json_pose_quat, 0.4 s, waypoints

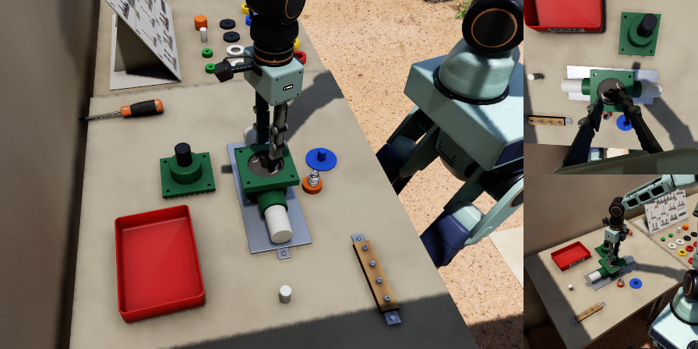R 466 -36 142, 2 1 -100, 11 -99 -1, 36. Base. Camera 726 516 717, -27 -62 -74, -92 40 1
{"arm": {"position": [0.466, -0.036, 0.142], "rotation": [0.005, -0.998, -0.056, -0.012], "gripper": 0.036}, "base": [0.000, 0.000, 0.000]}

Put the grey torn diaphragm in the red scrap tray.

{"arm": {"position": [0.471, -0.037, 0.140], "rotation": [0.004, -0.998, -0.057, -0.015]}}
